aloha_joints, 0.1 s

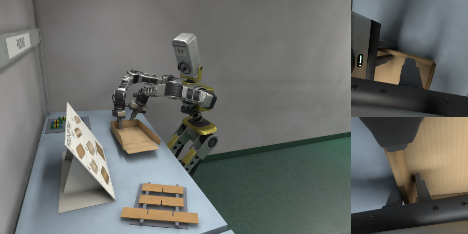R joints 99 19 -108 79 101 -76 -117, 501 -73 18, 0 0 -100, 9 100 1, 24. L joints 109 12 -108 106 83 -58 0, 424 -61 66, 32 -25 -91, -93 9 -36, 0. Torso joints 298. Base. Camera 900 1180 615, -51 -78 -36, -85 52 9
[1.894, 0.210, -1.888, 1.844, 1.442, -1.015, 0.000, 0.00, 1.723, 0.331, -1.891, 1.386, 1.767, -1.330, -2.039, 0.22, 0.298, 0.000, 0.000, 0.000]

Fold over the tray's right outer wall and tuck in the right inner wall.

[1.915, 0.221, -1.877, 1.845, 1.487, -1.035, -0.027, 0.00, 1.752, 0.331, -1.874, 1.389, 1.785, -1.368, -2.036, 0.22, 0.297, 0.000, 0.000, 0.000]
